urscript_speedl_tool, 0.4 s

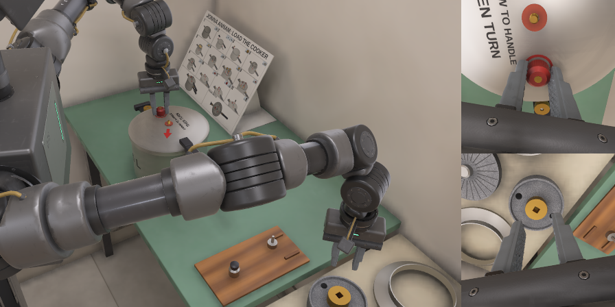R 262 790 650, 0 100 0, -98 0 22, 32. L -179 804 1211, 0 100 0, -97 0 -25, 25. Base. Camera 988, 2 62 78, 100 -3 0

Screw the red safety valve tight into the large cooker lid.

speedl(in_tool([0.000, 0.000, 0.000, 0.00, 0.00, 0.00]), a=5) # right
rq_move(182) # right
speedl(in_tool([0.000, 0.000, 0.001, 0.01, -0.02, 0.78]), a=5) # left
rq_move(162) # left
set_base([0.000, 0.000, 0.000])
